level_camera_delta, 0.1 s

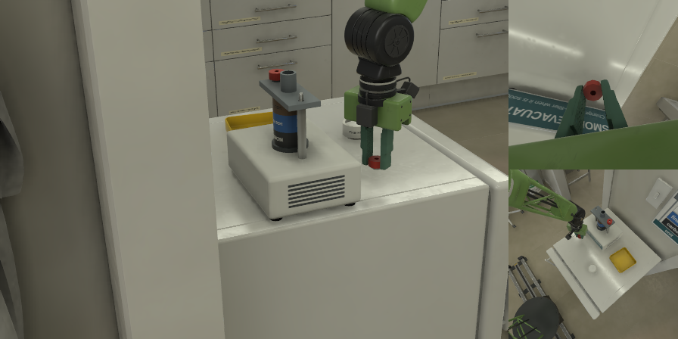R 196 592 1279, 0 100 0, 77 0 -64, 27. Base. Camera 627, -2 42 91, 100 4 0

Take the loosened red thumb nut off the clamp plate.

R501520500500513500490 B500500500
